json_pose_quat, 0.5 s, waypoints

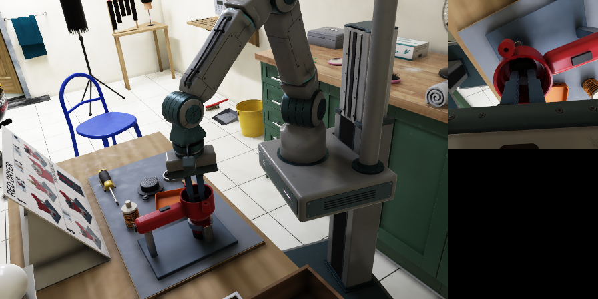R 444 229 139, 0 -1 -100, 100 -6 0, 13. Base. Camera 514 949 647, -18 -86 -48, -96 25 -9
{"arm": {"position": [0.444, 0.229, 0.139], "rotation": [0.005, 0.728, 0.685, -0.005], "gripper": 0.013}, "base": [0.000, 0.000, 0.000]}

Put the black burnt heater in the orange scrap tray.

{"arm": {"position": [0.445, 0.225, 0.237], "rotation": [0.005, 0.731, 0.682, -0.005], "gripper": 0.000}}
